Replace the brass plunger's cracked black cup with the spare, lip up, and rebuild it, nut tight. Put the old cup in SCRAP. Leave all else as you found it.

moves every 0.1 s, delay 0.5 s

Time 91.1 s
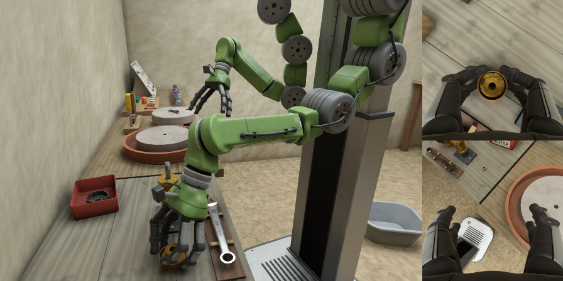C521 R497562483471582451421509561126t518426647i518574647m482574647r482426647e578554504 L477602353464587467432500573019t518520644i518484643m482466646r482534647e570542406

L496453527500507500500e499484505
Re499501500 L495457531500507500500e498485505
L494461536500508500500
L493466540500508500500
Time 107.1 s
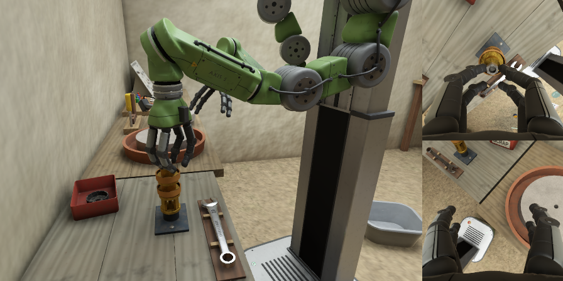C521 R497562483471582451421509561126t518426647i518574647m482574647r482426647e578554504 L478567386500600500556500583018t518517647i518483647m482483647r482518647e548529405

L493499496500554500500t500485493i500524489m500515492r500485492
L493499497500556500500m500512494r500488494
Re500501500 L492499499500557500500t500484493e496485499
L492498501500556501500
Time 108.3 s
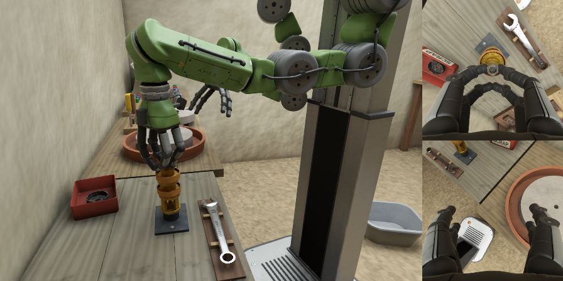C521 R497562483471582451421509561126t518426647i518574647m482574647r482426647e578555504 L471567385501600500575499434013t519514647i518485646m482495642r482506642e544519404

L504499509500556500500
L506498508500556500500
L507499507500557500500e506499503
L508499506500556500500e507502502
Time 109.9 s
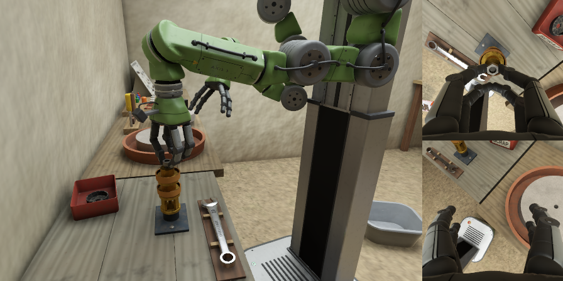C521 R497562483471582451421509561126t518426647i518574647m482574647r482426647e578554504 L477567391500600500433500574013t519514647i518485646m482495642r482506642e552515408

Lt500505500i500495500m500491502r500508502
Lm500489503r500510503
Li500497500m500490503r500510503
L501500501500496500500m500493502r500507502
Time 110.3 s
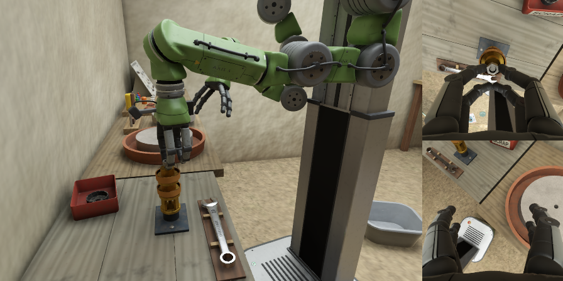C521 R497562483471582451421509561126t518426647i518574647m482574647r482426647e578555504 L478567390500600500461500592018t519516647i518483647m482493643r482508643e552515407

L500500503500485500500
L499499504500472500500
L497499505500458500500
L495499505500448500500m500499500r500501500
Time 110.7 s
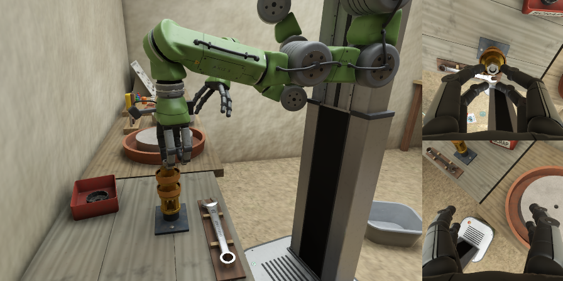C521 R497562483471582451421509561126t518426647i518574647m482574647r482426647e578555504 L478567390500600500460500592027t519521647i518479647m482484645r482515645e552515407

L493499505500444500500
L493500503500443500500
L492500502500442500500
L492499500500443500500
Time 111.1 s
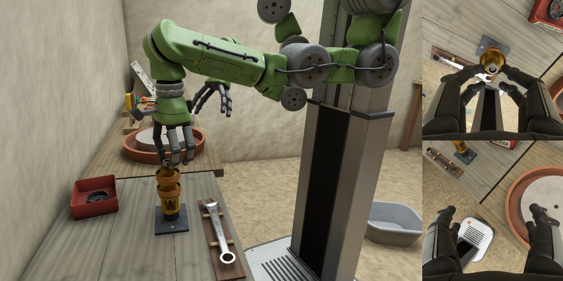C521 R497562483471582451421509561126t518426647i518574647m482574647r482426647e578555504 L478567391500600500442500582027t519522647i518478646m482479646r482520646e552516407

L493499498500443500500
L494499496500443500500
L495499494500443500500
L495499493500443500500
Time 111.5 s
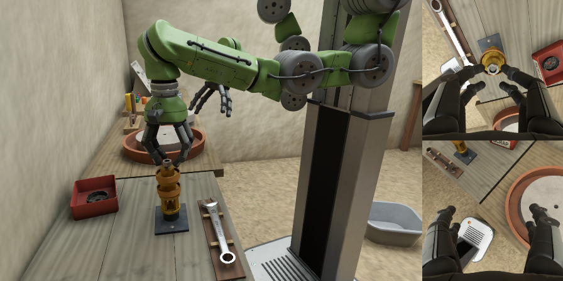C521 R497562483471582451421509561126t518426647i518574647m482574647r482426647e578555504 L474567392500600500400500507027t519522647i518478646m482479646r482521646e549520408

L497500493500443500500
L499500492500442500500
L501499491500443500500
L503499491499443500500e498503496
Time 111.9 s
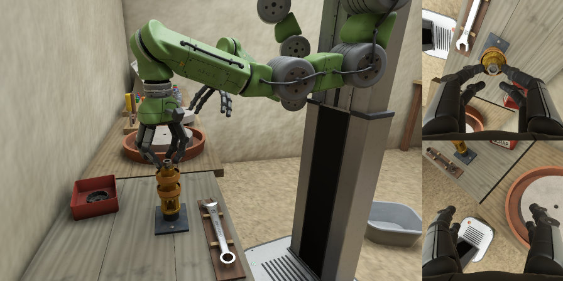C521 R497562483471582451421509561126t518426647i518574647m482574647r482426647e578555504 L471567391500600500427500432027t519522647i518478646m482479646r482521646e544523407

L504499492499443500500e501500497
L506499494500443500500e503500498
L507499495500443500500e504500498
Re500500500 L508499495500443500500e506498499
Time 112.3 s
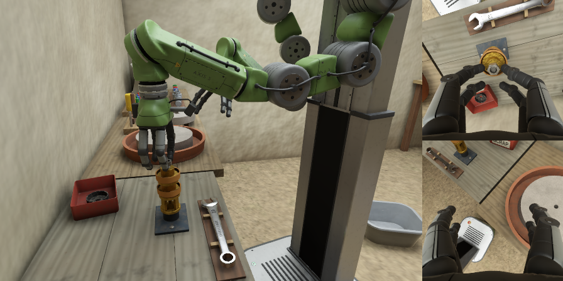C521 R497562483471582451421509561126t518426647i518574647m482574647r482426647e578555504 L469567388500600500501500400027t519522647i518478646m482479646r482521646e541527405

L509500497500443500500e506500499
L510500499500443500500e507501500
Re500500500 L509499500500443500500e508499501
L509499502500443500500e507499502
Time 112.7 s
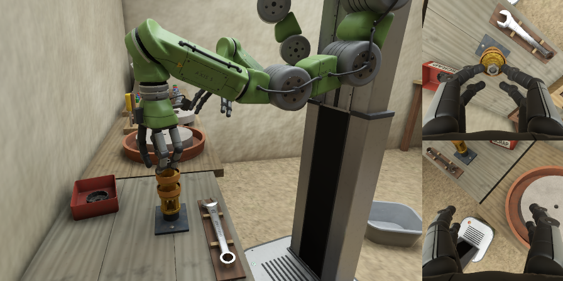C521 R497562483471582451421509561126t518426647i518574647m482574647r482426647e578554504 L471567385500600500567500426027t519522647i518478646m482479646r482521646e542528404

L509500504500443500500e506505503
L508499505500446500500t500496500i500503500m500503500r500497500e505507503
L506500505500455500500t500494500i500509500m500505500r500495500
L503499504500468500500i500506500
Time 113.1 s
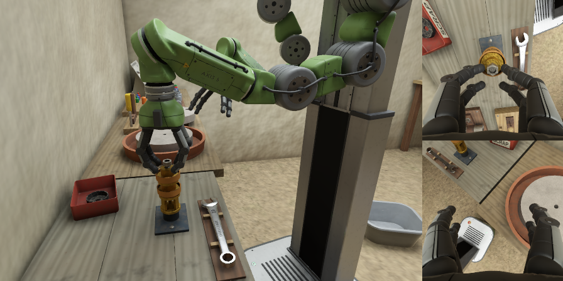C521 R497562483471582451421509561126t518426647i518574647m482574647r482426647e578554504 L474567384500600500600500498027t519522647i518478646m482479646r482521646e545528403

L502500503500484500500t500494500i500505500m500505500r500495500
L501499501500499500500i500499500m500505500r500495500
L500500498500514500500t500500499m500505500
L499500496500528500500t500495498i500509497m500506498r500494498
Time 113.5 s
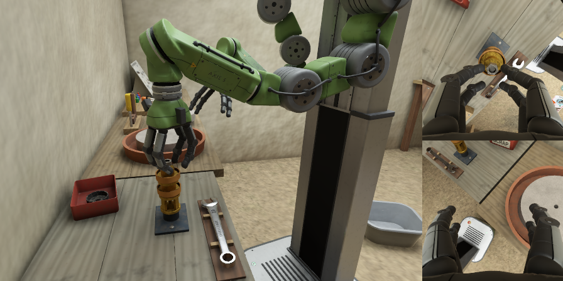C521 R497562483471582451421509561126t518426647i518574647m482574647r482426647e578555504 L477567385500600500564500577024t519520647i518479646m482480646r482520646e548529404

L496499495500542500500t500489495i500518493m500513494r500487494
L494499495500552500500t500483493i500525489m500519490r500481490
L493499497500557500500m500515492
L493499499500558501500t500482493m500513494
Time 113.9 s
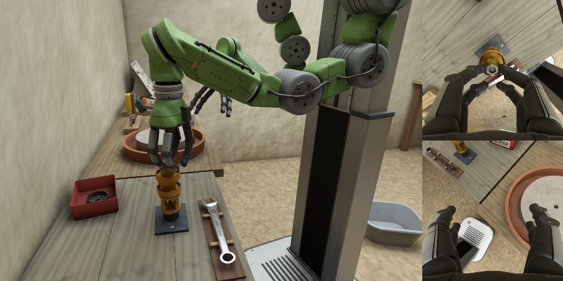C521 R497562483471582451421509561126t518426647i518574647m482574647r482426647e578555504 L478567386500600500548500588016t519515647i518483647m482485646r482515646e548531405

Re500501500 L492499500500557501500t500482492e496486500
L492499502500557500500i500524489
L493499504500557500500t500483492
L493499505500557501500
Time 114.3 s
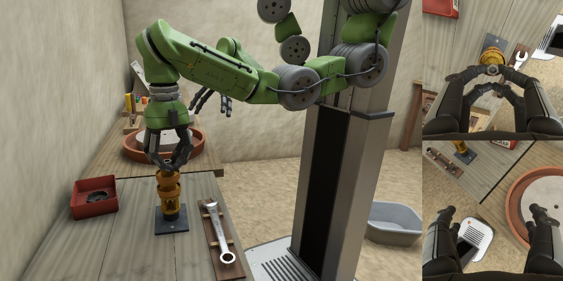C521 R497562483471582451421509561126t518426647i518574647m482574647r482426647e578555504 L476567384501600500592499540014t519514647i518485646m482494643r482506643e547528404

L495499507500557501500
L496499508500557500500
L498499509500557500500
L500499510500557500500e502489504
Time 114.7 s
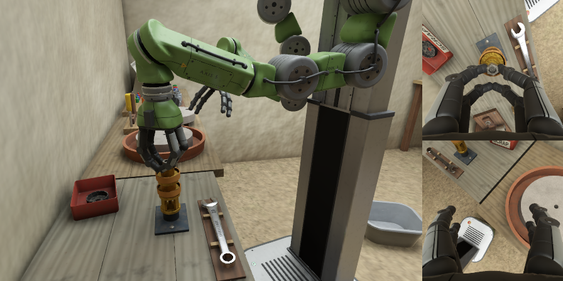C521 R497562483471582451421509561126t518426647i518574647m482574647r482426647e578555504 L472568384501600500592499460013t519514647i518485646m482495643r482506643e545522404

Re502498500 L502499510500557500500e503488504
Re500500500 L503499509500557500500e504489504
L505499509501557500500
L507499508501557500500
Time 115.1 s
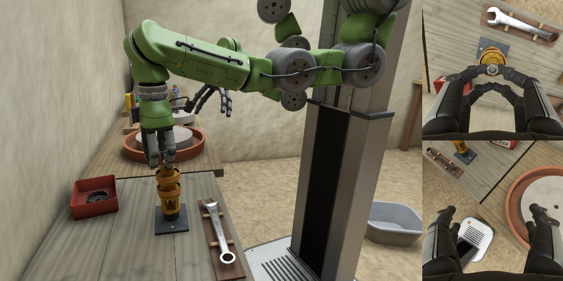C521 R497562483471582451421509561126t518426647i518574647m482574647r482426647e578555504 L470568386500600500542500409013t519514647i518485646m482495643r482506643e543518404

L508499506500557500500
L509499505500557500500e508499503
L510499503500557500500e507504502
L510499501500557500500e507504501
